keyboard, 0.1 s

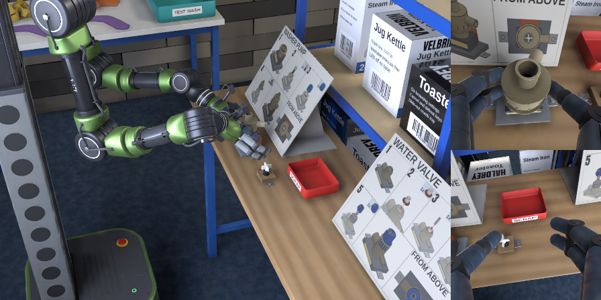R 86 877 1264, 77 62 18, 23 0 -97, 60, tips 0 -40 145, 12 38 146, -12 38 146. L 59 958 1500, 79 59 14, 18 0 -98, 48, tips 0 32 144, 12 -33 147, -12 -32 146. Base. Camera 1904, -1 58 82, 100 1 0

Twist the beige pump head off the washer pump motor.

L> r1 q4 x15
